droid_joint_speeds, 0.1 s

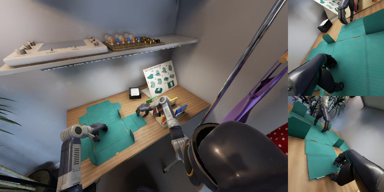R joints 44 32 -24 65 65 -80 -76, 548 -286 21, 19 23 -96, 59 75 29, 25, tips 15 27 124, 21 67 125, 4 67 125, -12 68 122, -28 70 109. L joints -16 29 5 76 20 -76 -40, 545 29 17, 1 1 -100, -64 76 0, 60, tips 15 -11 124, 21 -90 125, 4 -82 124, -12 -86 122, -28 -88 109. Torso joints 580. Base. Camera 102 -46 652, 66 -40 -64, -52 -86 0

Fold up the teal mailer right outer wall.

[-0.01, -0.03, -0.01, 0.16, -0.03, -0.04, 0.14, 0.73, 0.000, 0.000, 0.000, 0.000, 0.000, 0.000, 0.000, 0.000, 0.000, 0.000, 0.000, 0.000, 0.000, 0.000, 0.000, 0.00, 0.00, 0.00, 0.00, 0.00, 0.00, 0.00, 0.37, 0.000, 0.000, 0.000, -0.001, -0.011, 0.007, 0.000, 0.000, 0.000, 0.000, 0.000, 0.000, 0.000, 0.000, 0.000, 0.000, 0.000, 0.000, 0.00]
